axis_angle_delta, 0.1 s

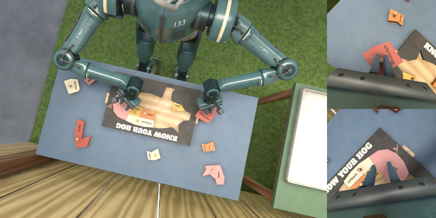R 438 -123 91, 40 -27 -87, -55 -84 1, 32. L 373 293 91, 39 21 -90, 47 -88 0, 12. Base. Camera 500 84 1245, -8 -1 -100, -23 97 1

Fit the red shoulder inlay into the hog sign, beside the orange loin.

right position: -0.6 -3.3 0.0; rotation: 0.00 0.00 -1.00 1.5
left position: 0.9 -1.2 0.1; rotation: 0.00 0.00 -1.00 9.5; gripper: 0.6
base: 0.0 0.0 0.0
